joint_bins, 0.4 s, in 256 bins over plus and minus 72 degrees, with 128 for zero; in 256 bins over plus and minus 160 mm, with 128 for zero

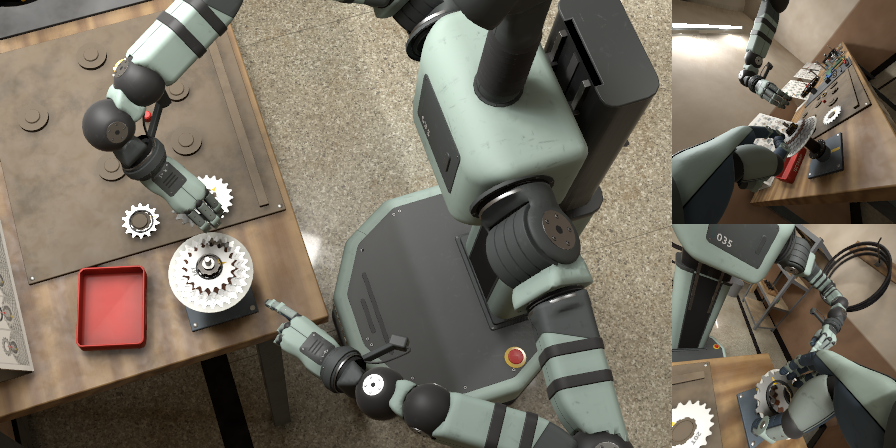R joints 124 10 39 69 -2 -80 -94, 490 -33 1029, -14 -5 -99, -53 85 3, 62, tips 13 2 104, 18 75 106, 3 78 105, -11 75 102. L joints 125 91 53 133 24 -11 -97, 416 189 980, 27 -39 -88, -50 72 -48, 0, tips 27 -65 79, 24 -92 102, 4 -34 54, -8 -32 49. Torso joints 696. Base. Camera 500 597 2453, -13 -35 -93, -95 31 1

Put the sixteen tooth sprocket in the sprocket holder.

133 140 110 141 121 131 117 150 128 128 128 128 128 128 128 128 128 128 128 128 128 128 128 128 128 128 128 0 128 128 128 128 128 128 128 128 128 128 128 128 128 128 128 128
